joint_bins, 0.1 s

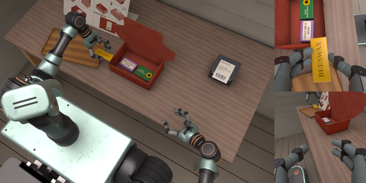R joints -24 37 115 99 -56 11, 376 -163 921, 32 87 -38, 94 -35 0, 49, tips 0 -34 145, 12 33 147, -12 33 147. L joints 18 27 91 54 -104 0, 508 294 903, 5 -44 -90, -99 11 -10, 31, tips 0 24 145, 12 -23 146, -12 -25 147. Torso joints 751. Base. Camera 15 -281 2030, 32 26 -91, 52 -85 -6

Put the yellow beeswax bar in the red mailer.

128 128 128 128 128 128 100 128 128 128 128 128 128 128 128 128 132 112 129 112 121 129 34 128 128 128 128 128 128 128 128 128 128 128 128 128
